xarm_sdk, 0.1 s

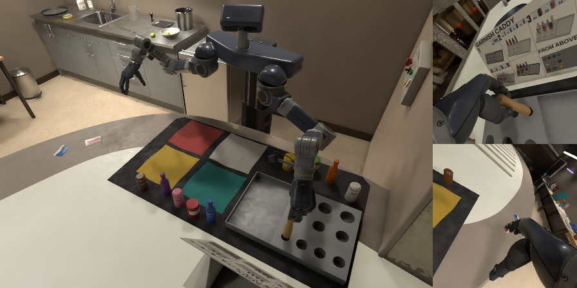R 419 -420 260, 0 0 -100, 100 0 0, 96, tips 15 -12 123, 21 106 124, 4 106 125, -13 107 122, -28 104 102. L 482 601 192, 3 -1 -100, -82 -57 -2, 16, tips 15 -28 124, 24 -58 126, 6 -58 125, -10 -43 56, -22 -42 51. Base. Camera 1011 797 989, -51 -53 -67, -69 72 -4
right.set_servo_cartesian([419.0, -420.1, 259.6, 180.0, 0.0, 90.1])
right.set_gripper_position(850)
right.move_thumb(14.9, -12.0, 123.1)
right.move_index(21.1, 105.7, 124.2)
right.move_middle(3.9, 106.3, 125.3)
right.move_ring(-12.5, 106.7, 121.6)
right.move_little(-28.1, 104.4, 102.2)
left.set_servo_cartesian([482.1, 600.6, 191.9, -179.0, -1.1, -55.1])
left.set_gripper_position(137)
left.move_thumb(14.7, -27.9, 124.3)
left.move_index(24.1, -58.5, 125.8)
left.move_middle(5.6, -58.3, 125.0)
left.move_ring(-9.7, -43.4, 55.6)
left.move_little(-21.8, -41.6, 51.1)
base.move(0.0, 0.0, 0.0)

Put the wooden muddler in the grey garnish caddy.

right.set_servo_cartesian([418.8, -420.4, 259.5, 180.0, 0.0, 90.1])
left.set_servo_cartesian([482.1, 599.4, 185.1, -178.9, -1.1, -55.1])
left.set_gripper_position(5)
left.move_thumb(18.3, -46.0, 118.6)
left.move_index(21.0, -43.6, 119.8)
left.move_middle(5.7, -55.0, 123.7)
left.move_ring(-9.8, -43.6, 55.4)
left.move_little(-21.2, -40.8, 51.8)
base.move(-0.2, 0.0, 0.0)
